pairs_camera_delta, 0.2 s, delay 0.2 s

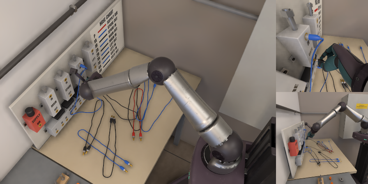R -243 -48 1386, -46 21 86, 60 -65 47, 1, tips 15 36 123, 16 59 125, 6 45 63, -10 43 56, -22 42 51. Base. Camera 1280, 0 -59 -80

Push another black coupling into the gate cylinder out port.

position x=-4 y=+0 z=+0 grip=-1 thumb thumb_x=+3 thumb_y=+16 thumb_z=-5 index index_x=+3 index_y=-16 index_z=-6 middle middle_x=+0 middle_y=+0 middle_z=+0 ring ring_x=+0 ring_y=+0 ring_z=+0 little little_x=+0 little_y=+0 little_z=+0
